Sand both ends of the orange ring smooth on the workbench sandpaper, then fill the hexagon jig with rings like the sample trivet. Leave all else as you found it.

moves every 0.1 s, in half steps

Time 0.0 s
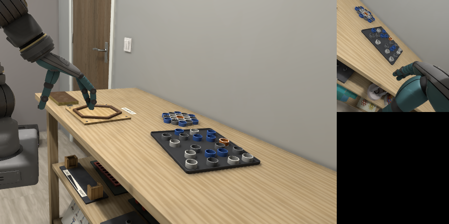C516 R451543395500600500591500541081t513490603i518589604m503590605e379495442

R502500500
B502496503
B508486511
B515473523
B523460533
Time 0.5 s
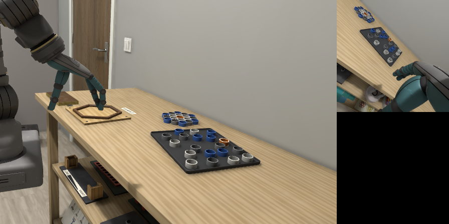C516 R459543394500600500589500545081t513490603i518589604m503590605e384495439

B528451541
B532447544
B531447545
B529452541
B523460534
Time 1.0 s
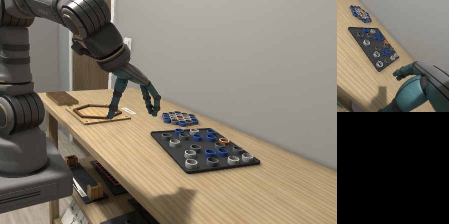C516 R489543392500600500582500558081t513490603i518589604m503590605e408495426

B516472524
B508485512
hold
hold
hold
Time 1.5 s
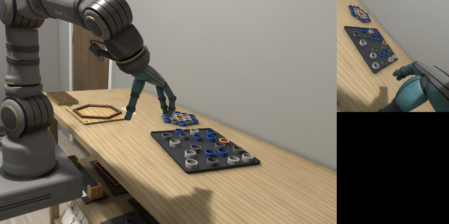C516 R495543393500600500580500560081t513490603i518589604m503590605e416495423

hold
hold
hold
R512502515t500501501i500499501m500498500
R524506530t500507501i500493501m500493500
R540512552t500511501i500488501m500488500
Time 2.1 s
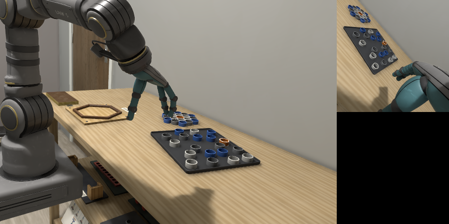C516 R497543394500600500580500560081t513492604i518586605m503587605e416495423

R552520567t500514501i500490500m500488500
R564526581t500513500i500494499m500488500
R571530591t500512500i500493499m500488500
R575534596500502500500t500512500i500490500m500488500
R576536598t500513500i500489500m500488500
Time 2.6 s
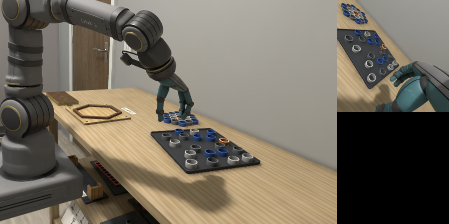C516 R510549411500600500580500560046t513511605i518571606m503568605e420495423

R576538598t500511500i500489500m500488500
R574538598t500510500i500488500m500488500
R576540598t500510500i500487500m500495500
R575540596t500503500i500494500m500494500
R575542596t500504500i500495500
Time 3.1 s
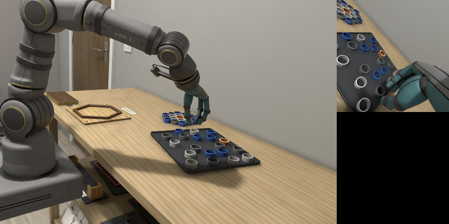C516 R527557433499600500580501560016t513525605i518554606m503555605e431497423

R575544596t500503499i500496499m500498499
R576544598t501510497i500492497m500497498
R576546598500502498500t500501500i500499500m500499500
R575548596
R575550596
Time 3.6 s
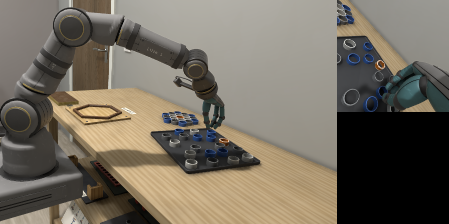C516 R543567454500600500581501559009t513529604i518550605m503551605e448504427

R575552596i500501500
R575552594
R568550587
R561544576
R547536557
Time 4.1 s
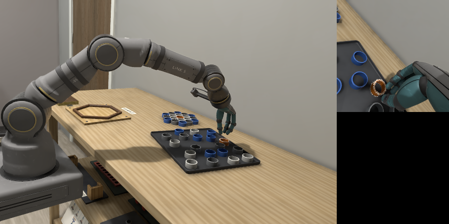C516 R558578474500600500581501559011t513527605i518551605m503551605e464519437

R533526541
R519516522
hold
hold
hold
hold
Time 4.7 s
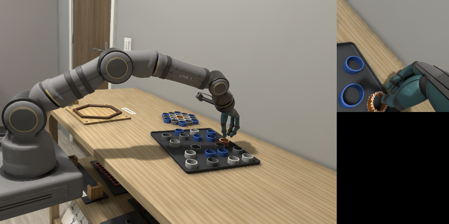C516 R562582480500600500581500559011t513527605i518551605m503551605e468526440

hold
R500510498500502500500
R500520498
R500526498
R500520500t500503500i500498500m500497500
R500514498t500506500i500496500m500495500
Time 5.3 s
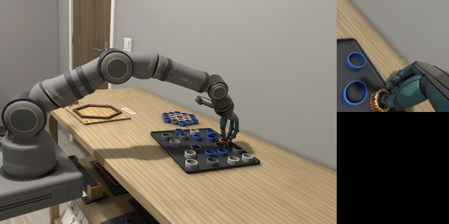C516 R562585479500600500581500558010t513528605i518551605m503551605e468526440

Ri500495500m500495500
R500504498t500506500i500495500m500495500
R498502498t500505500i500495500m500495500
R498502500i500496500m500497500
R498498500t500505498i500497499m500499499
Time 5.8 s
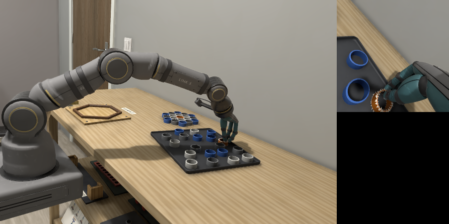C516 R562586479500600500581500558000t513534605i518545606m503544606e468526440

R500486500t501509496i499495497m500498498
R498470500t501510496
R489460505502492500500t501510496i499494497m500496498
R471462513502486500500t501509497
R445472528502480500500i500493498
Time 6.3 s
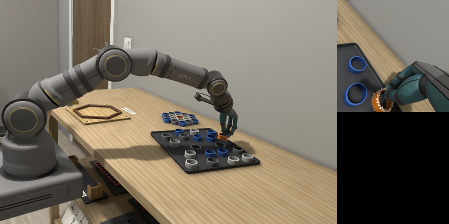C516 R560581480500600500579499561000t513536604i517545605m503544605e467523439

R420480541502478500500
R398486554502478500500
R384490560502478502500
R378492562500478502500
R376494563500478502500
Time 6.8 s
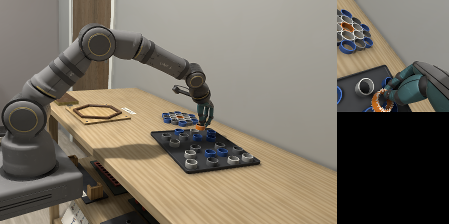C516 R539578491500600502568498573000t513535604i518544605m503544605e455510438

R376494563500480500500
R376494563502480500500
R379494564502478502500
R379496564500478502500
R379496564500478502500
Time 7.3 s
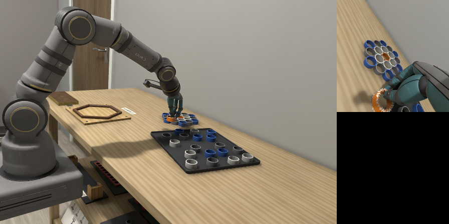C516 R512577505500600503556498583000t513535604i518544605m503544605e441502437

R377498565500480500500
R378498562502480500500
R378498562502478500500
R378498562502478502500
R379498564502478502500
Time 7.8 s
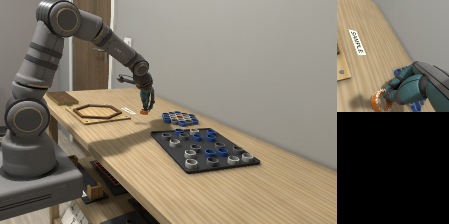C516 R485576519500600504542497591000t513537604i518543605m503543604e431498437

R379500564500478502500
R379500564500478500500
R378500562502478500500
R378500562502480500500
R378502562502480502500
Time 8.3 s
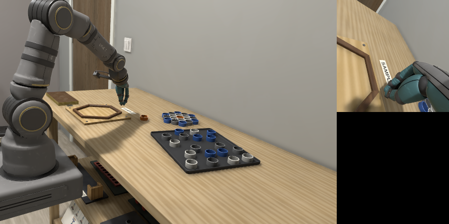C516 R458577533500600504526496596000t512538604i518543605m503542604e426498440

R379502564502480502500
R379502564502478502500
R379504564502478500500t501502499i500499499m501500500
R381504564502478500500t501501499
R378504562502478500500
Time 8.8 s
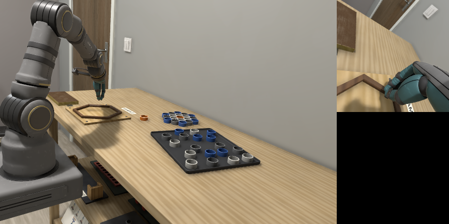C516 R430577547499600505511495599000t512537604i518544605m504543604e424500448

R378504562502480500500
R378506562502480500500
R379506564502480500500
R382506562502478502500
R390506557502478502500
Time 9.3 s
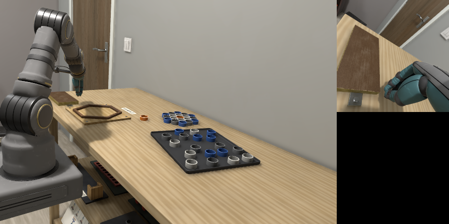C516 R403579561499600505495495600000t512537603i518544605m504543604e419505460

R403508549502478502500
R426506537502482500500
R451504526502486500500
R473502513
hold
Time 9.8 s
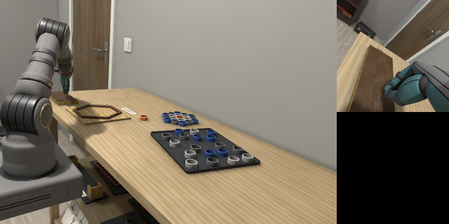C516 R388580569498600506482494598000t512537603i518544605m504543604e415512469

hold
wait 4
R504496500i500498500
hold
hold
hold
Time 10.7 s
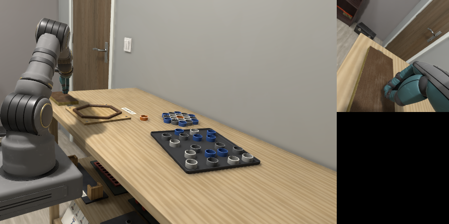C516 R387580570498600506482494598000t512536603i518544605m504543604e415512469

R517496492500504500500
R536494484500508500500t500496501i500504500m499505501
R563490473500514500500t500485502i501515501m499512501
R584490464498518500500t501478501i500518501m499521501
R602490456498522500500t501480500i499518500m500516500
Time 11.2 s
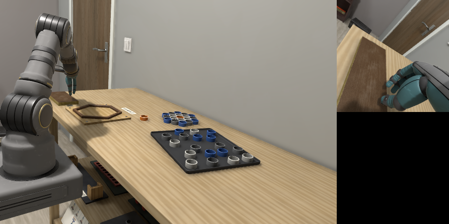C516 R398579565498600506491494599024t513521605i519558606m503557606e417508465

R615492451496522500500m500513500
R619492448498522500500
R621494448496522500500m500503500
R621496448498522500500
R621498448496522500500
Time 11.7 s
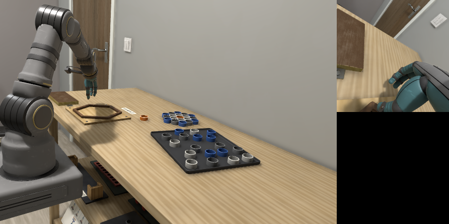C516 R424578554499600505507495600040t513513604i517566606m503566605e423502454

R623500448498522500500
R621502448496522500500
R621504448498522498500
R621504448496522498500
R621506448498522498500
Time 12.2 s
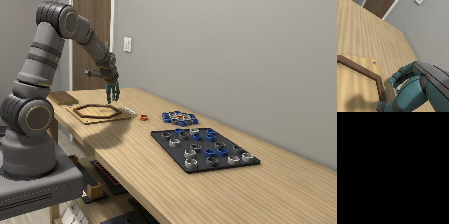C516 R451578543500600503524497597041t513513604i517566606m503566605e427500447

R621508448498522500500
R621510448498522500500
R619510450498522500500
R611512453496522500500
R598512459498522500500
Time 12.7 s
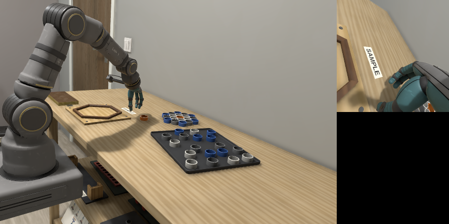C516 R476581532499600501540499592041t513513604i517566606m503566605e433501445

R575512467498520498500
R554510478498516498500
R529506487
hold
hold
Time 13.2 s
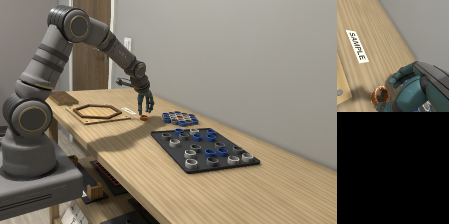C516 R485583528500600500548500588041t513513604i517566606m503566605e436502445

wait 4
R500500500
hold
hold
R500510498
R500518498
R500524498
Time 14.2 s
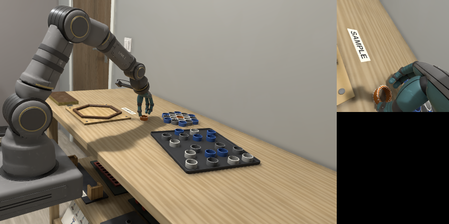C516 R485585528500600500548500588041t513513604i517566606m503566605e436502445

R502522500t500503500i500497500m500497500
R502518500t500506500i500496500m500498500
R502514500t500502500i500498500m500498500
Rt500506499i500496499m500498499
Rt500499500i500500499m500499500
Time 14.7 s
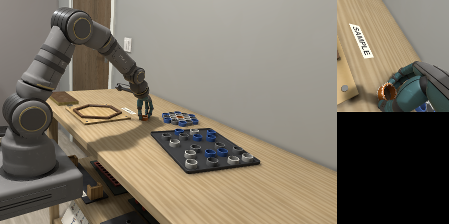C516 R485588528500600500548500588032t513518604i517562605m503563605e437503447

Ri500501500
Rt500503500i500496500m500496500
Rt500504500i500496500m500495500
Ri500495500m500495500
Rt500499500i500501500m501500500
